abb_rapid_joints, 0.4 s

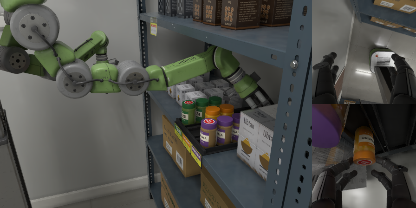R joints 12 26 45 32 -2 -77 -34, 748 -429 107, 51 -48 -72, 69 73 0, 47, tips 18 -30 147, 18 33 147, -18 26 146, -18 -26 147. L joints 24 -31 84 60 58 -146 124, 414 347 38, 0 0 -100, 0 -100 0, 126, tips 18 74 147, 18 -74 147, -18 -74 147, -18 74 147. Torso joints 746. Base. Camera 8 -985 496, 44 81 -39, 87 -49 -4
T_ROB_R: MoveAbsJ [11.8,25.9,44.9,32.2,-1.7,-77.1,-34.2], vmax, fine, tool0;
T_ROB_R: g_MoveTo 47.3;
T_ROB_R: Set_thumb [18.0,-30.1,147.5];
T_ROB_R: Set_index [18.4,33.2,147.5];
T_ROB_R: Set_middle [-18.4,25.5,146.5];
T_ROB_R: Set_ring [-18.4,-25.6,146.7];
T_ROB_L: MoveAbsJ [24.2,-31.4,83.6,59.6,58.4,-145.8,124.1], vmax, fine, tool0;
T_ROB_L: g_MoveTo 126.1;
T_ROB_L: Set_thumb [18.4,74.0,146.6];
T_ROB_L: Set_index [18.4,-74.1,146.5];
T_ROB_L: Set_middle [-18.4,-74.1,146.5];
T_ROB_L: Set_ring [-18.4,74.1,146.5];
Set_torso [746.3];
Set_base [0.0,0.0,0.0];

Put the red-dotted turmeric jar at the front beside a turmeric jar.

T_ROB_R: MoveAbsJ [11.7,26.3,45.4,32.1,-1.3,-78.0,-34.2], vmax, fine, tool0;
T_ROB_R: g_MoveTo 29.2;
T_ROB_R: Set_thumb [18.0,7.3,129.2];
T_ROB_R: Set_index [18.4,-20.2,118.2];
T_ROB_R: Set_middle [-18.4,-16.8,123.7];
T_ROB_R: Set_ring [-18.4,17.3,124.0];
T_ROB_L: MoveAbsJ [24.2,-31.4,83.6,59.5,58.4,-145.8,124.1], vmax, fine, tool0;
Set_base [0.1,0.0,0.0];
